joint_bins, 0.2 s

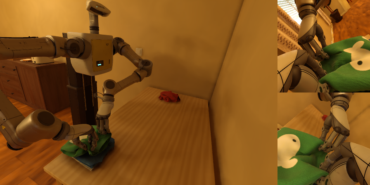R joints 4 94 -48 97 -21 43 55, 425 -473 862, 18 12 -98, 23 96 16, 3, tips 17 44 134, 26 63 136, 7 63 136, -12 56 131. L joints 77 -4 -98 91 21 -51 68, 417 -358 863, 19 -11 -98, -34 93 -17, 0, tips 18 -46 133, 24 -63 135, 7 -61 135, -11 -57 132. Torso joints 742. Base. Camera 777 -768 1313, -37 84 -39, 90 43 8

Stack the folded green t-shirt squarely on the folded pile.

146 118 115 114 113 139 148 0 128 128 128 128 128 128 128 128 128 128 128 128 124 128 128 119 136 141 124 0 128 128 128 128 128 128 128 128 128 128 128 128 128 128 128 128
